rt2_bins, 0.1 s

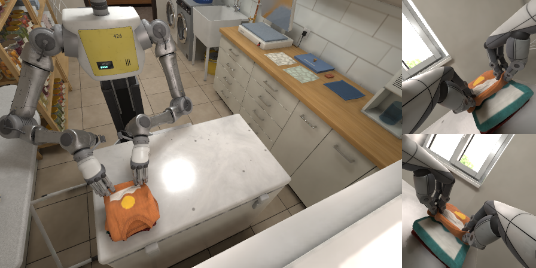R 660 -149 108, 44 17 -88, 87 17 46, 1, tips 17 40 134, 26 56 136, 6 58 138, -11 52 131. L 663 -41 108, 44 -17 -88, -87 17 -46, 0, tips 17 -43 134, 26 -56 136, 6 -55 137, -11 -51 131. Base. Camera 1081 -19 829, -58 33 -74, 41 91 9

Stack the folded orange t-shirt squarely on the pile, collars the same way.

0 127 128 127 128 128 128 255 128 128 128 128 128 128 128 128 128 128 128 128 127 128 128 128 128 128 255 128 128 128 128 128 128 128 128 128 128 128 128 128 128 128
